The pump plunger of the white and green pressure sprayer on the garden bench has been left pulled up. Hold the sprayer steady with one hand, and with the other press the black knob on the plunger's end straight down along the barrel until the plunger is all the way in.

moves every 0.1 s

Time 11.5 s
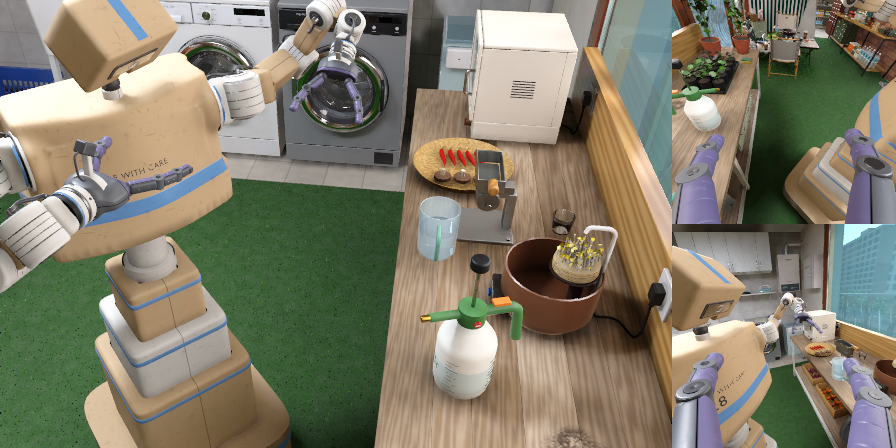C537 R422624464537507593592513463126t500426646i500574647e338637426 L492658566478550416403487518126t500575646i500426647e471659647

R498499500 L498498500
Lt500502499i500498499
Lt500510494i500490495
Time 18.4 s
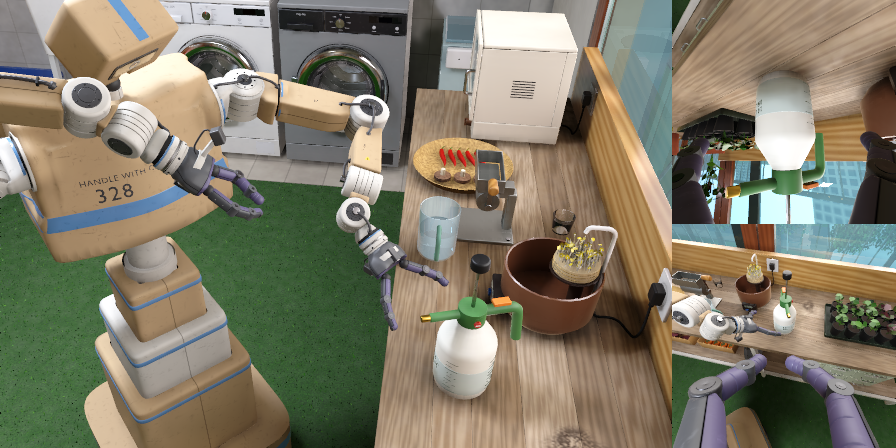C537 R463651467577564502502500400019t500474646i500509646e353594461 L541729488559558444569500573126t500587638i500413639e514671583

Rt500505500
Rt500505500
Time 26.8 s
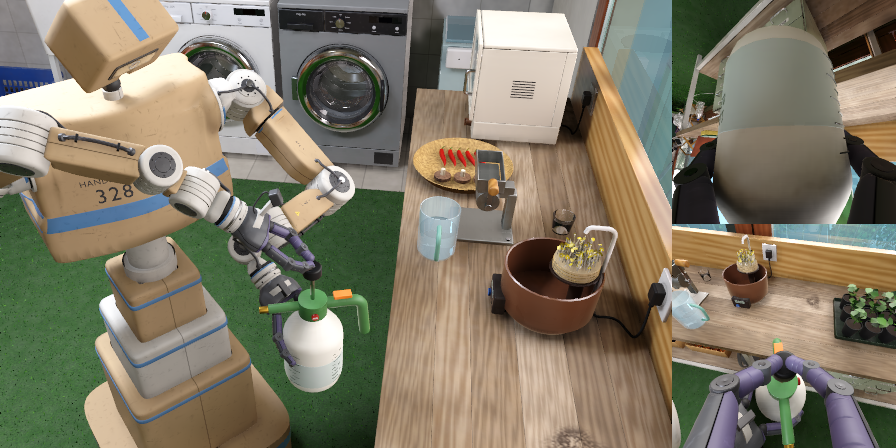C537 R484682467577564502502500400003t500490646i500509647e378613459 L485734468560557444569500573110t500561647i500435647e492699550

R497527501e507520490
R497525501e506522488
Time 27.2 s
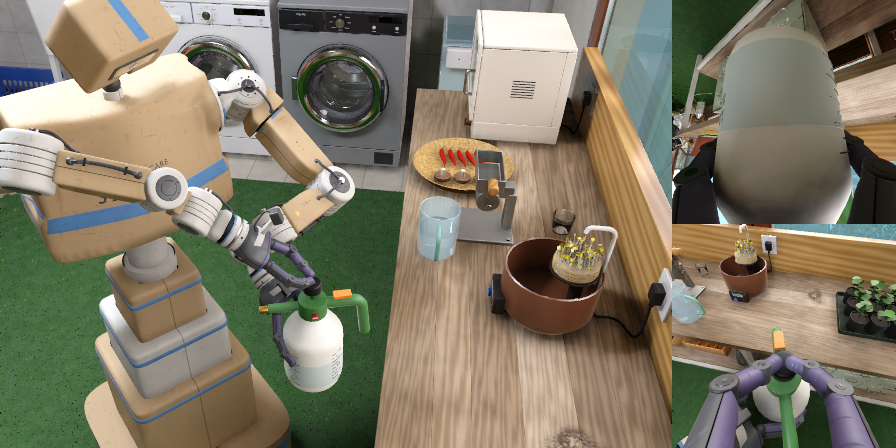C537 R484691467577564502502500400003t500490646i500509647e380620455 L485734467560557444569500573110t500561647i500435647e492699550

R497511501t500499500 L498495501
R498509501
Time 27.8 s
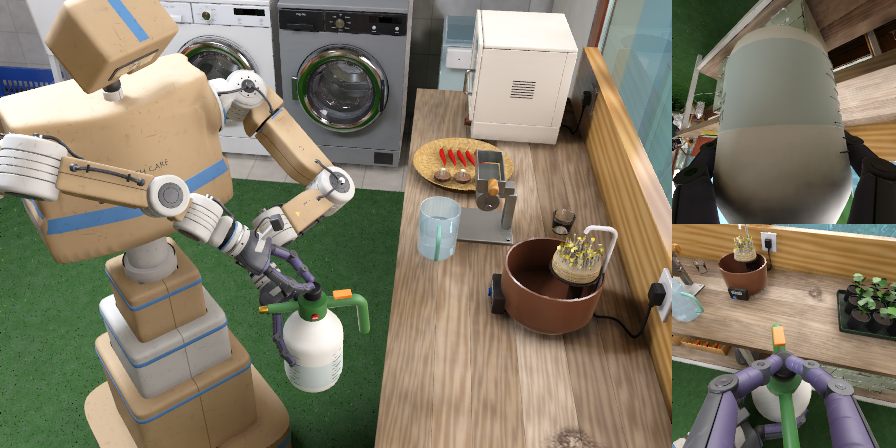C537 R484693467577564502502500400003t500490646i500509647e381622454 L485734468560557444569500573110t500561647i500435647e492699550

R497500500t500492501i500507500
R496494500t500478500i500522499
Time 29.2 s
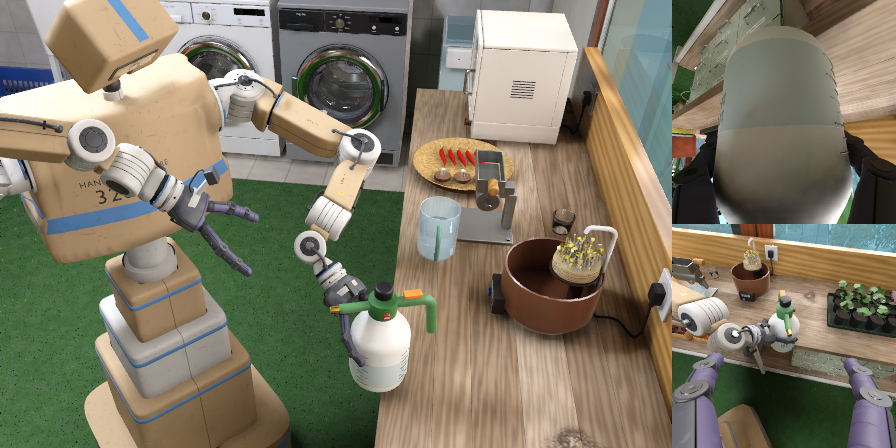C537 R459669466577564501502500400126t500426646i500574647e354603450 L521735468560557444569500573110t500561647i500435647e508680559

L553495501
L553495501
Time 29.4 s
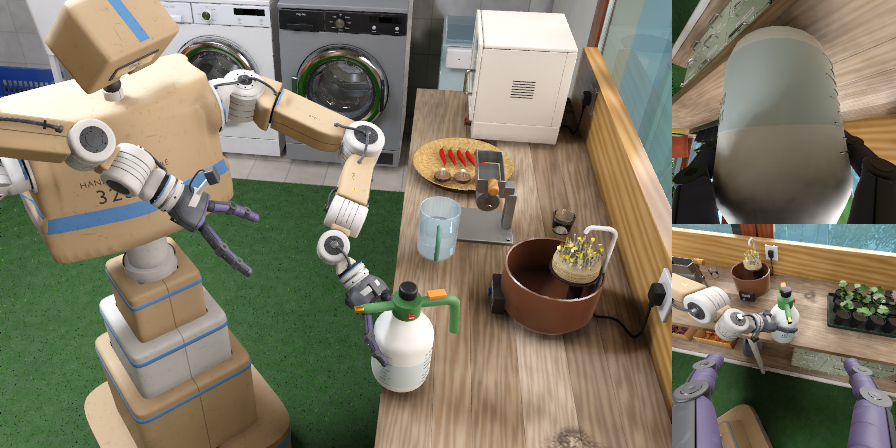C537 R459669466577564501502500400126t500426646i500574647e354603451 L533735468559557444569500572110t500561647i500435647e510676561

L553495501
L552495502
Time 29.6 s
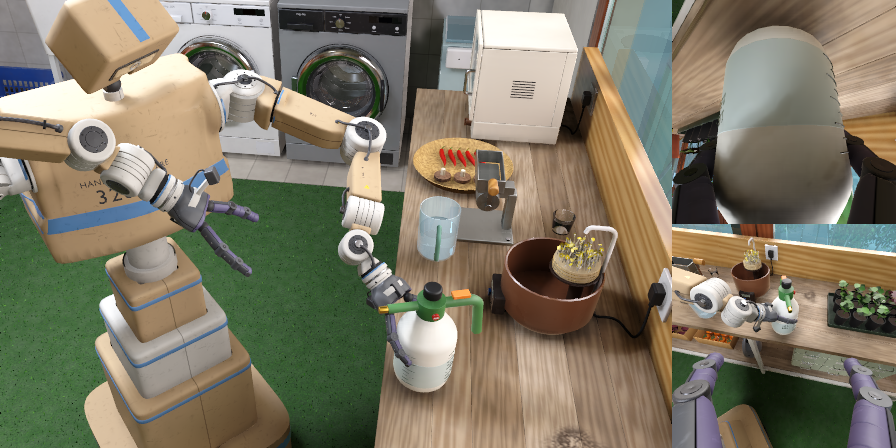C537 R459669466577564501502500400126t500426646i500574647e354603451 L542735468559557444569500572110t500561647i500435647e511674563

L551495502
L544499501
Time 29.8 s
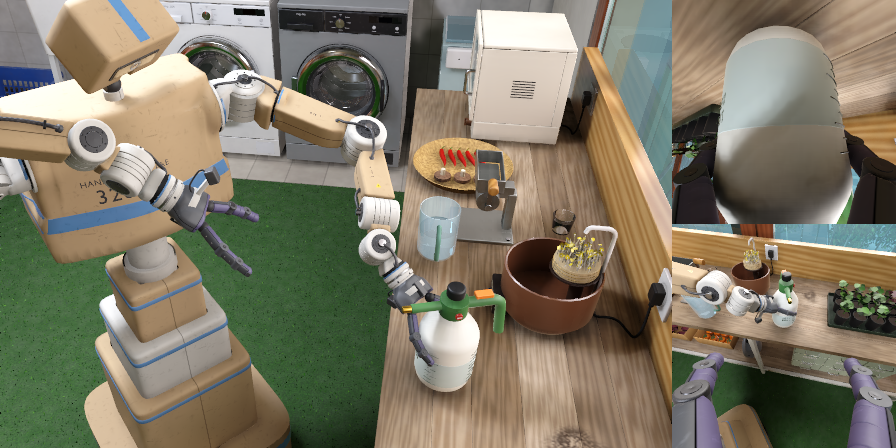C537 R459669466577564501502500400126t500426646i500574647e354603451 L555735468559557443569500572110t500561647i500435647e511674563

L534503500
L517509500
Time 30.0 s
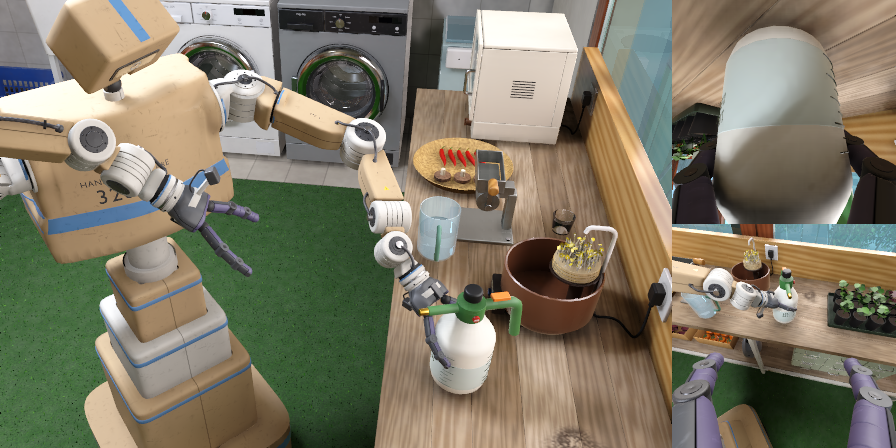C537 R459669466577564501502500400126t500426646i500574647e354603450 L562737468559557443569500572110t500561647i500435647e511674561

L504510501e495507490
L496510500e495506490
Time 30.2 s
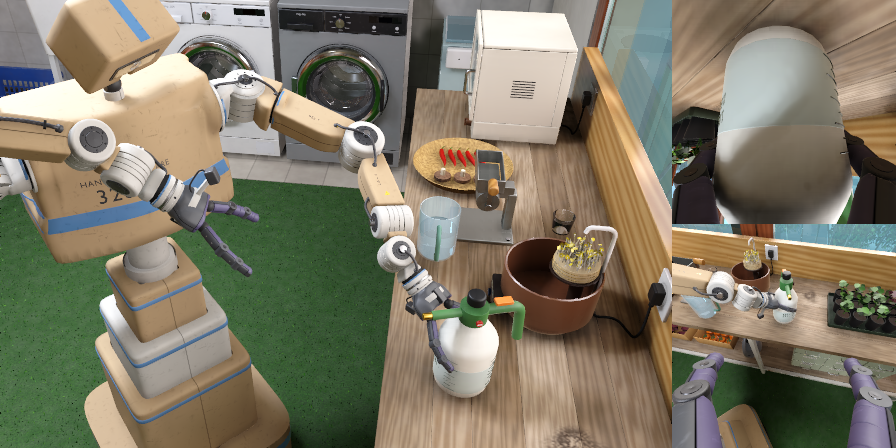C537 R459669466577564501502500400126t500426646i500574647e354603450 L563741468559557443569500572110t500561647i500435647e510676560

L497506501
hold
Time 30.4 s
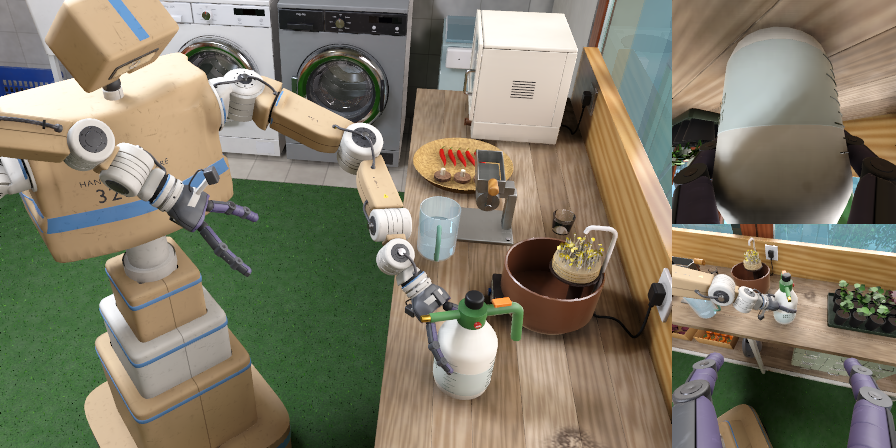C537 R458669466577564501502500400126t500426646i500574647e354602450 L562741467560556443569500572110t500561647i500435647e509676559

hold
L498501502
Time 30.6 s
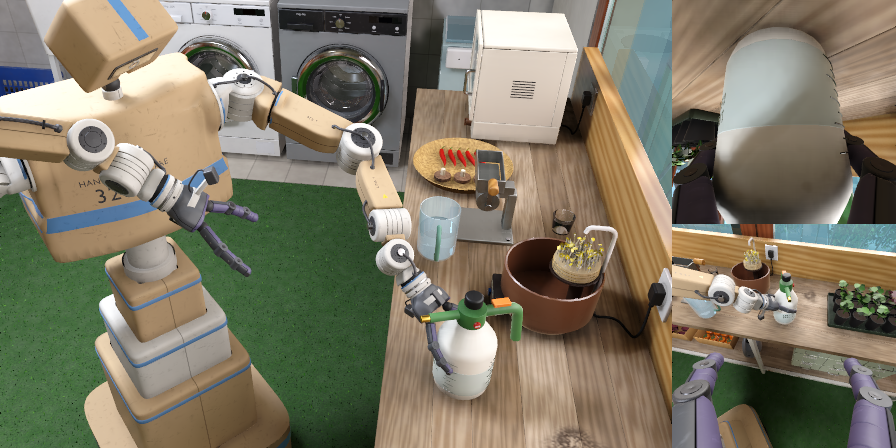C537 R458669466577564501502500400126t500426646i500574647e354602450 L562741467560557443569500572110t500561647i500435647e509676559

R499499500
hold
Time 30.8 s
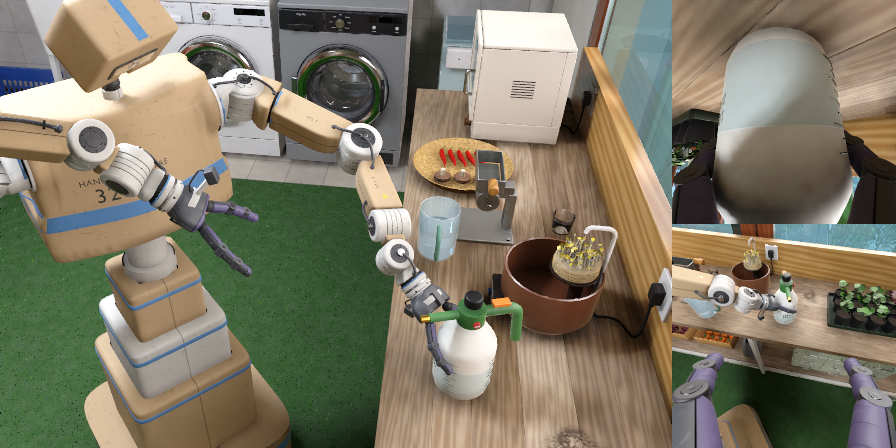C537 R458669466577564501502500400126t500426646i500574647e355603450 L562741467560556443569500572110t500561647i500435647e509676559

hold
hold
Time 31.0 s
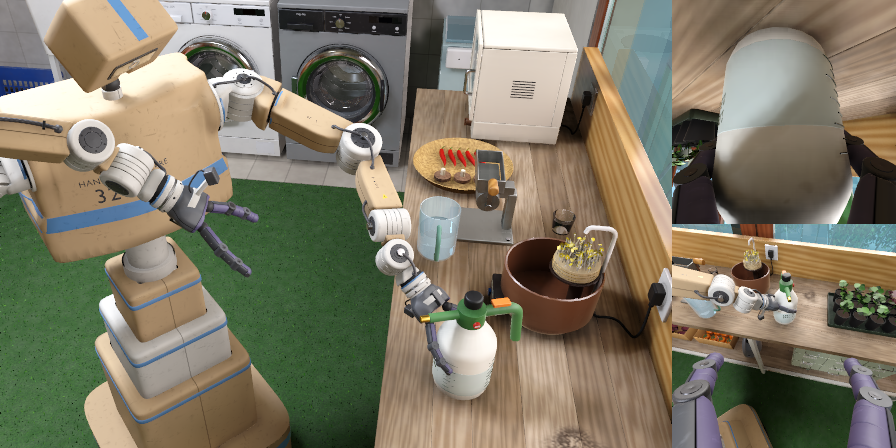C537 R458669466577564501502500400126t500426646i500574647e355603450 L562741467560557443569500572110t500561647i500435647e509676559

hold
hold
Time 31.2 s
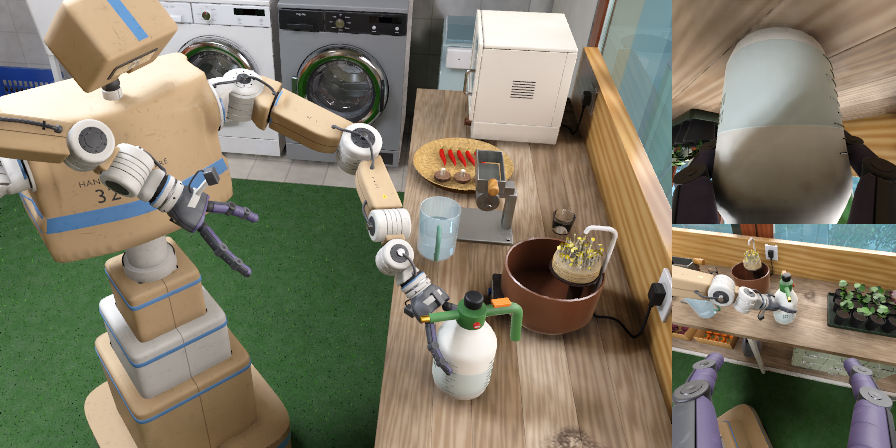C537 R458669466577564501502500400126t500426646i500574647e355603450 L562741467560557443569500572110t500561647i500435647e509676559

L498496501500500500500
hold
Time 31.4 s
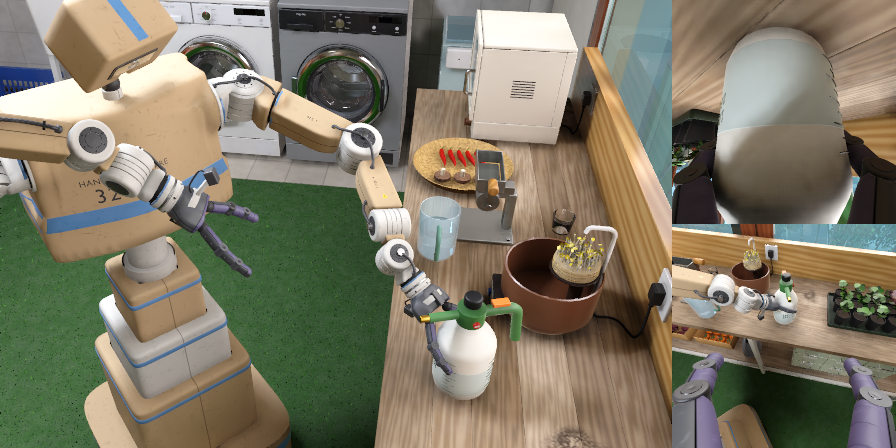C537 R459669466577564502502500400126t500426646i500574647e355603450 L562741467560557443569500572110t500561647i500435647e509676559

R499498501
hold
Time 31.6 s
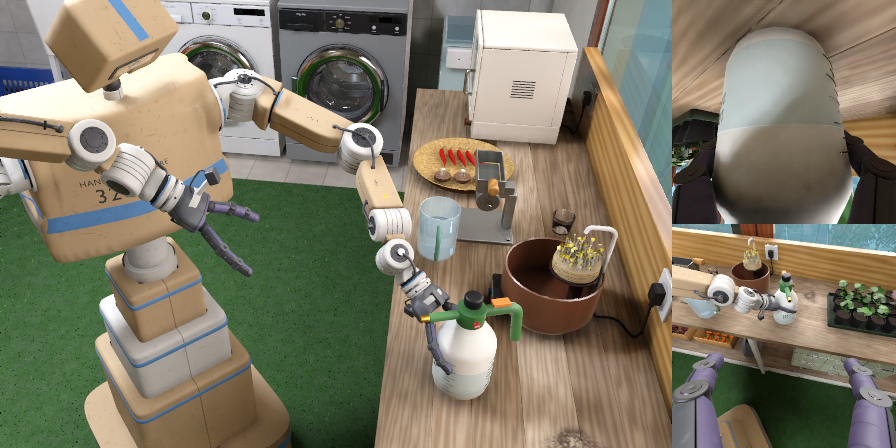C537 R459669466577564501502500400126t500426646i500574647e355603450 L562741467560557443569500572110t500561647i500435647e509676559

L497495501
R498499500
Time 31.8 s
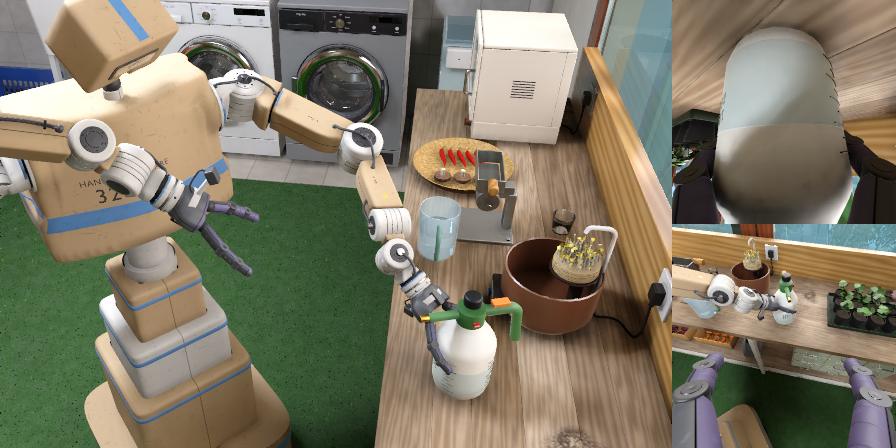C537 R459669466577564501502500400126t500426646i500574647e355603450 L562741468560557443569500572110t500561647i500435647e509676559

hold
hold
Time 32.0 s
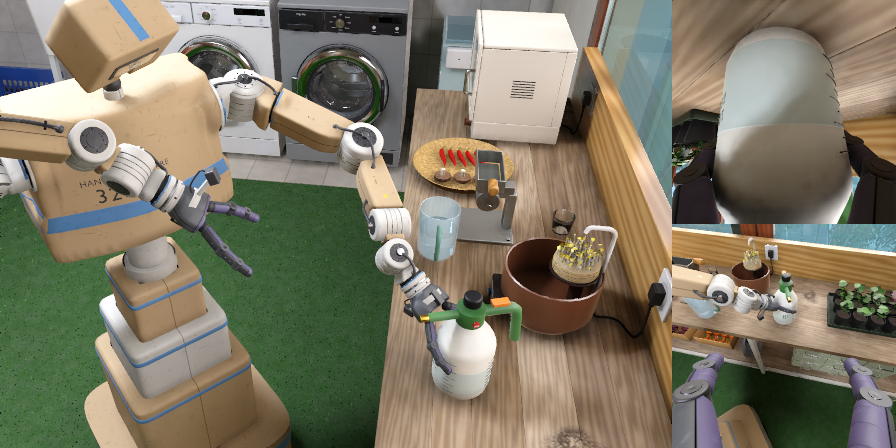C537 R459669466577564501502500400126t500426646i500574647e355603450 L562741468560557443569500572110t500561647i500435647e509676559

L498495501
hold
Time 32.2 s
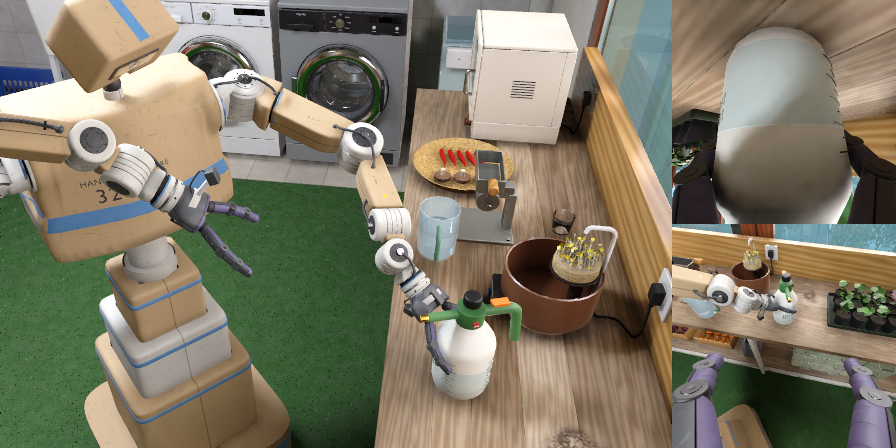C537 R459669466577564501502500400126t500426646i500574647e354603450 L562741468560557443569500572110t500561647i500435647e509676559

hold
hold
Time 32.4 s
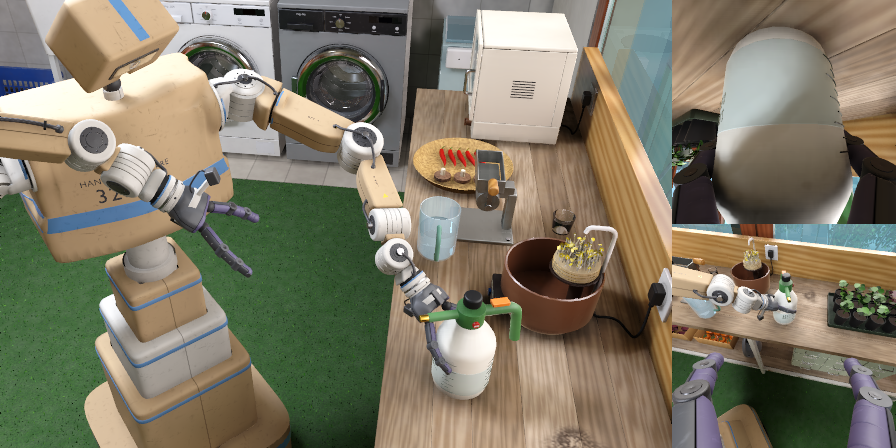C537 R459669466577564501502500400126t500426646i500574647e354603450 L562741468560557443569500572110t500561647i500435647e509676559

L498498501t500469500i500550499
Lt500488501i500519503
